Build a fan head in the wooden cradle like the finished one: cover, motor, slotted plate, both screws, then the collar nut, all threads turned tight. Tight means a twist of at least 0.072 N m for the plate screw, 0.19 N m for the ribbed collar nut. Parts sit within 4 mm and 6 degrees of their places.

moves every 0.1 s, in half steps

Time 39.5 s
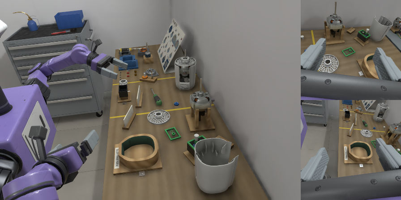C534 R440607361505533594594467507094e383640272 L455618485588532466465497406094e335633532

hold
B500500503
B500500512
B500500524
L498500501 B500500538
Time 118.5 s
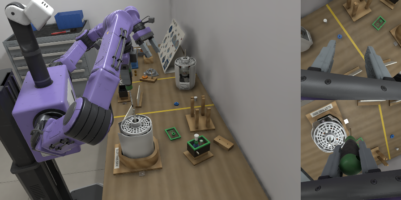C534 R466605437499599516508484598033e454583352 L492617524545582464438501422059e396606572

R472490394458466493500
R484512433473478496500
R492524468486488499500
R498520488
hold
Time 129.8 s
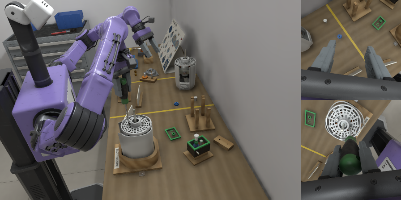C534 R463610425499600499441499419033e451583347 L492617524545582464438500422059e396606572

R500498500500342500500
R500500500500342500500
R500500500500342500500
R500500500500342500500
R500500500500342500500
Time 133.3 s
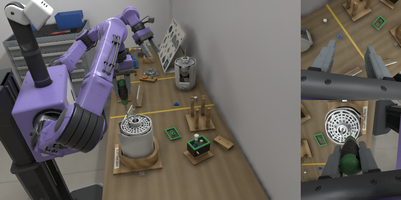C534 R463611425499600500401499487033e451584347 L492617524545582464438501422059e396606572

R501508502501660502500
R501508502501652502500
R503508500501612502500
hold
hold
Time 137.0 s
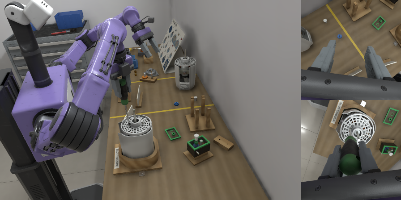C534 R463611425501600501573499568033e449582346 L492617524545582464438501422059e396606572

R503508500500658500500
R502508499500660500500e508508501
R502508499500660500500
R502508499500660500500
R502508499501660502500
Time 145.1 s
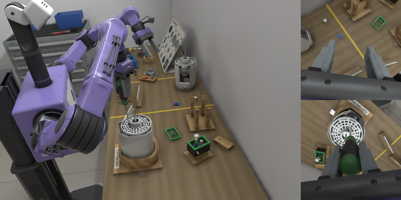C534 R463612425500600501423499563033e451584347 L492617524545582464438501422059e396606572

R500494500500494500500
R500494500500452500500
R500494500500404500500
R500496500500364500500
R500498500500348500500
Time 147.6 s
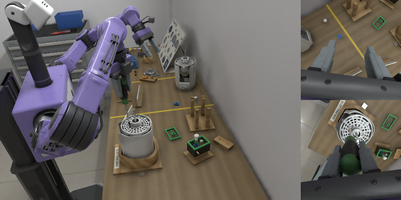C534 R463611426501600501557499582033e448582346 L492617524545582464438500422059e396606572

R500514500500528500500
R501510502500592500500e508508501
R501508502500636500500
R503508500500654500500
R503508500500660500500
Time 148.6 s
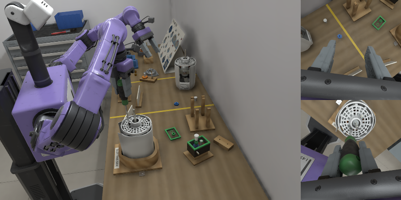C534 R463612425501600499585499447033e449582347 L492617524545582464438501422059e396606572

R500508500500660500500
R500508500500660500500
R500508500500662500500e510510500
R502508499501662502500
R503508500501660502500
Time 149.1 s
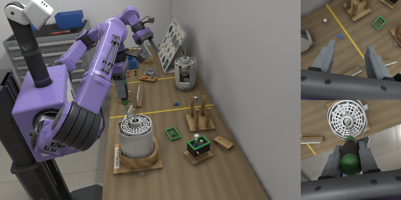C534 R463612425500600499478499402033e450583347 L492617524545582464438501422059e396606572

R503508500501660502500
R501508502500660500500
R501508502500660500500
R501508502500660500500
R500508500501660502500
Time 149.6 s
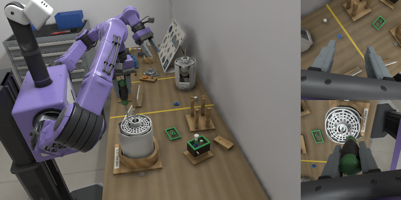C534 R463612425499600500403499476033e450583347 L492617524545582464438501422059e396606572

R502508499503660500500
R502508499502652499500
R501508502500612500500
R501508502500564500500
hold
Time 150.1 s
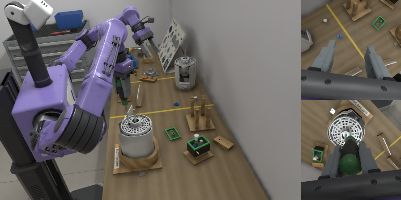C534 R463612425500600500421499561033e451584347 L492617524545582464438501422059e396606572

hold
hold
hold
R503502500
R503496500500492500500
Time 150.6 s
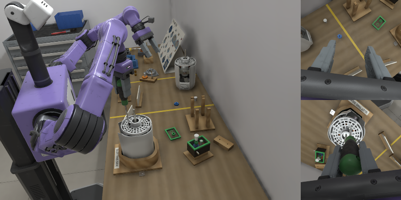C534 R463612425500600501423499563033e451584346 L492617524545582464438501422059e396606572

R503494500500452500500
R500494500500404500500
R500496500502366499500
R497498500500348500500
R500498500500344500500
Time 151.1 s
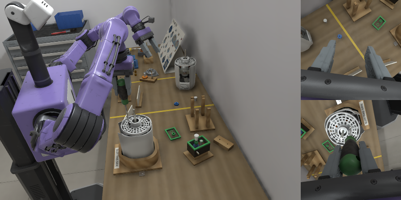C534 R463611425499600500400499495033e450583347 L492617524545582464438501422059e396606572

R500498500499342498500
R502500499499342498500e503500503
R500500500499342498500
R500500500500342500500
R500500500500342500500
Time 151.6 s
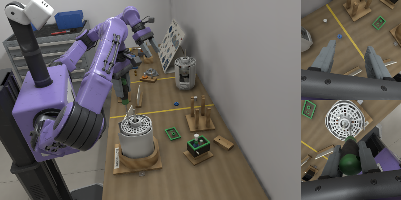C534 R463611425500600499460499408033e450582347 L492617524545582464438500422059e396606572

R500500500500342500500
R500500500500342500500
R500500500500342500500
R500498500500342500500
R500498500500342500500
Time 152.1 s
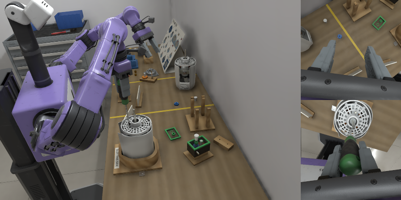C534 R464611425500600499564499423033e449582347 L492617524545582464438500422059e396606572

R500498500500342500500
R500500500500342500500
R500500500500342500500
R500500500500342500500
R500500500500342500500
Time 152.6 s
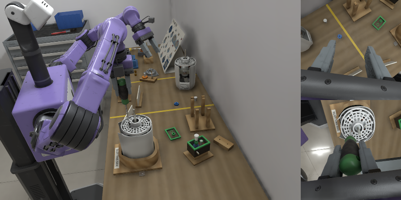C534 R464611425501600500597499524033e448581347 L492617524545582464438500422059e396606572

R500500500500342500500
R500500500499350498500
R500506500499392498500
R498512501500448500500
R500512500500526500500
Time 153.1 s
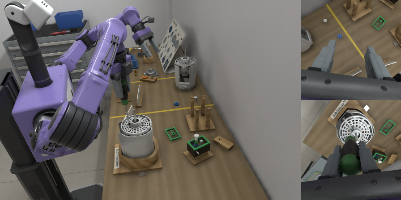C534 R463612425501600500552499585033e448582346 L492617524545582464438501422059e396606572

R502510499500586500500e507510499
R502508499500628500500
R503508500500644500500
R503510500500650500500
R502510499500650500500
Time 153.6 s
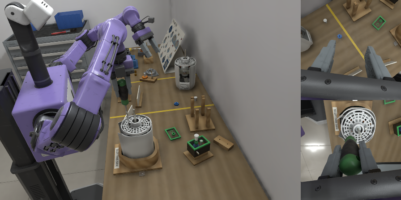C534 R463612425501600500597499526033e449582347 L492617524545582464438501422059e396606572

R502510499500652500500
R502510499500652500500
R502510499500652500500
R502510499500644500500
R502510499500604500500
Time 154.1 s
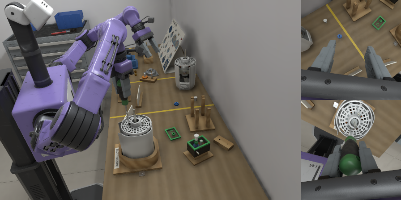C534 R463612425501600499564499423033e449582347 L492617524545582464438501422059e396606572

R503510500500560500500
hold
hold
hold
hold
R502510499500522500500
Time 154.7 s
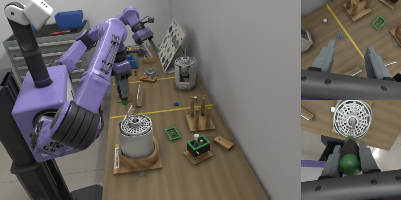C534 R463612425501600499551499414033e449582347 L492617524545582464438501422059e396606572

R502510499500542500500
R502510499500560500500
R503510500501566502500
R503510500501568502500
R503510500501568502500
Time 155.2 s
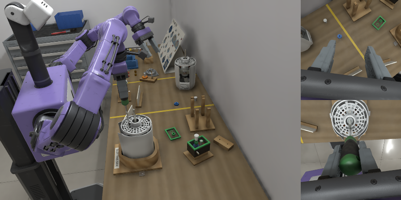C534 R463612425500600499518499402033e449582347 L492617524545582464438501422059e396606572

R502510499500568500500
R502510499500568500500
R502510499500568500500e509510498
R502510499501568502500
R503508500501568502500
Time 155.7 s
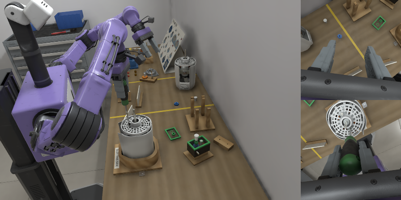C534 R463612425500600499472499404033e450583347 L492617524545582464438501422059e396606572

R503508500501568502500
R503508500500570500500
R500508500500568500500
R500508500500556500500
R502500499500486500500
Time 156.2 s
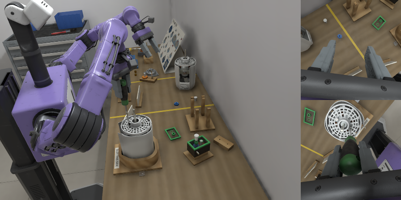C534 R463612425500600499433499425033e450583347 L492617524545582464438501422059e396606572

R503500500
hold
hold
R500500500
R500496500
R500486500
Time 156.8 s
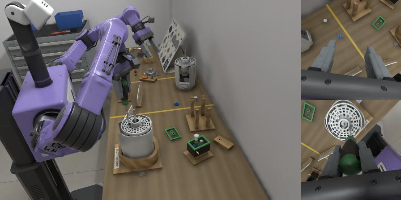C534 R463612425499600499444499417033e450583347 L492617524545582464438501422059e396606572

R497476497502480499500
R494466489502438499500
R490468482500394500500
R497478474499364498500
R504486471499352498500
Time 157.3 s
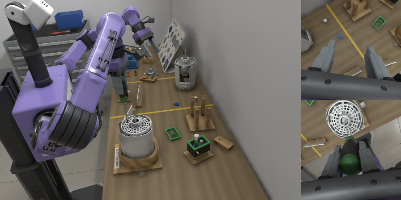C534 R463607424500600500477499403033e447581346 L492617524545582464438500422059e396606572

R515494467499348498500
R523496468497348500500
R534496472497348500500
R540496480497348500500
R546498490500348500500
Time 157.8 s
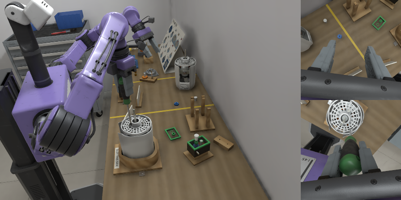C534 R467606417501600499580499441033e444581343 L492617524545582464438500422059e396606572

R548500502500348500500
R547500513500348500500
R542502523499348498500
R533502530499348498500
R524502535499348498500
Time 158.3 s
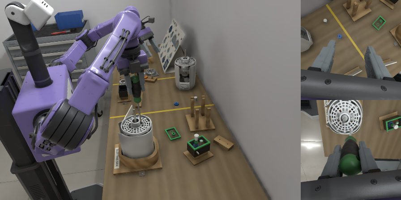C534 R477606419501600500591499542033e446579346 L492617524545582464438501422059e396606572

R512502537500348500500
R502504534500356500500
R494504528500378500500
R489502522500408500500
R492500512500446500500
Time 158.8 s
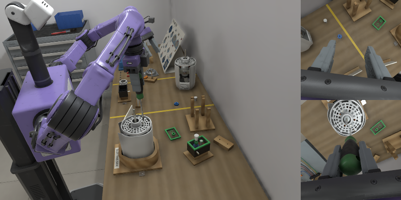C534 R477607426501600501520499598033e448577351 L492617524545582464438500422059e396606572

hold
hold
hold
hold
R499508498500496500500
R499514498500490500500
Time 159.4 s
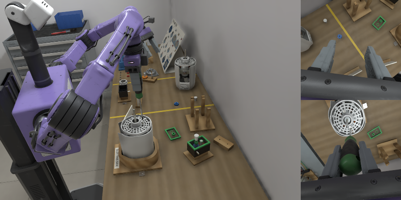C534 R477607427501600501509499600033e448577351 L492617524545582464438500422059e396606572

R499520498500488500500
R500522500500490500500
R500520500500494500500
R500516500500504500500e509512495
R500510500500546500500
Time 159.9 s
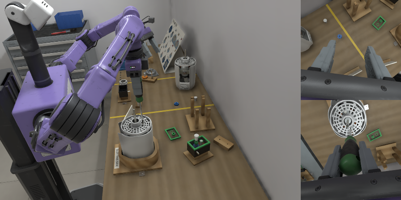C534 R477611426500600501503499600033e449579350 L492617524545582464438500422059e396606572

R500508500500592500500
R500508500500630500500
R500508500500646500500
R503508500500650500500
R503508500501650502500
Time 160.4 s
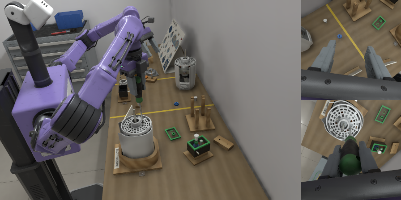C534 R477611427501600500574499568033e449579350 L492617524545582464438501422059e396606572

R503508500501652502500
R502508499501652502500
R500508500500652500500
R500508500500652500500
R500508500500652500500e510510500
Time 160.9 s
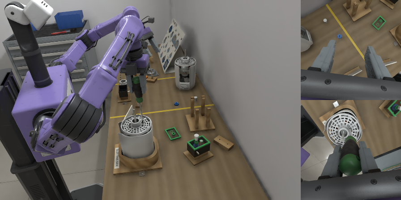C534 R477611427501600499595499469033e450579351 L492617524545582464438501422059e396606572

R502508499501652502500
R502508499501652502500
R502508499501652502500
R500508500501652502500
R500508500501652502500
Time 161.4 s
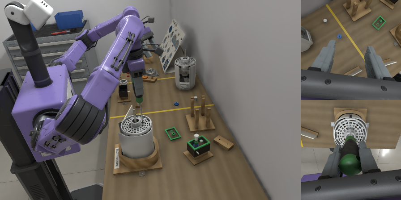C534 R477611426500600499520499402033e451580351 L492617524545582464438501422059e396606572

R500508500501650502500
R500508500501650502500
R501508502501652502500
R501508502501652502500
R501508502501652502500
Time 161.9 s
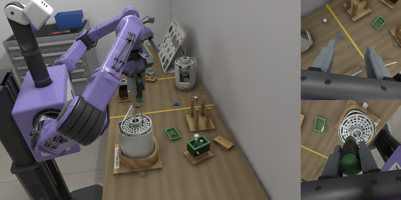C534 R477611426500600500432500427033e452581351 L492617524545582464438501422059e396606572

R501508502501652502500
R501508502503652500500
R503508500503652500500
R503508500503650500500
R503508500501644502500
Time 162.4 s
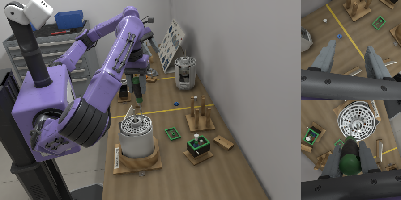C534 R476611426500600501406500534033e453582350 L492617524545582464438501422059e396606572

R503508500501604502500
R501508502501560502500
hold
hold
hold
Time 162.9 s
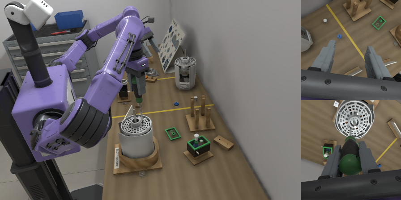C534 R477611426500600501431500572033e453583350 L492617524545582464438501422059e396606572

hold
R501500502
R502494499500492500500
R502494499500450500500
R500494500502402499500
R500496500502364499500
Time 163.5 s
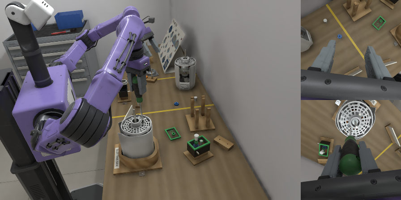C534 R477610426500600501417499556033e453582350 L493617524545582464438500422059e396606572

R498498501500348500500
R500498500499344498500
R500498500499342498500
R500498500499342498500e498498501
R499500498499342498500
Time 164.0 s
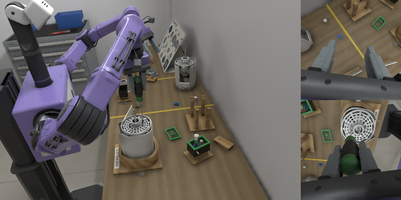C534 R477610427499600500412500453033e451581351 L492617524545582464438500422059e396606572

R500500500499342498500
R502500499500342500500
R500500500500342500500
R500500500500344500500
R500500500499344498500
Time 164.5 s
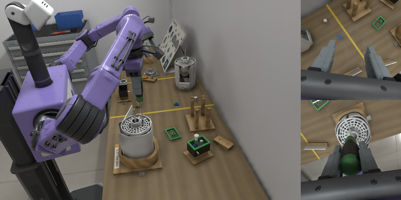C534 R477610426500600499503500400033e451580351 L492617524545582464438500422059e396606572

R500498500499342498500
R500498500499342498500
R500498500500342500500
R500500500500342500500
R500500500500342500500
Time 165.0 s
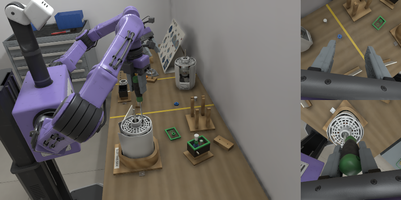C534 R477610426501600500591499458033e450579351 L492617524545582464438500422059e396606572

R500500500500342500500
R500500500499342498500
R500500500499342498500
R498500501499350498500
R498506501498392501500
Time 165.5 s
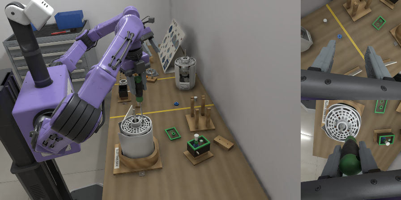C534 R477610427502600501578498562033e449579350 L492617524545582464438500422059e396606572

R500512500498448501500
R500512500500528500500
R502510499502592499500
R502510499502636499500
R502508499501654502500e509510498
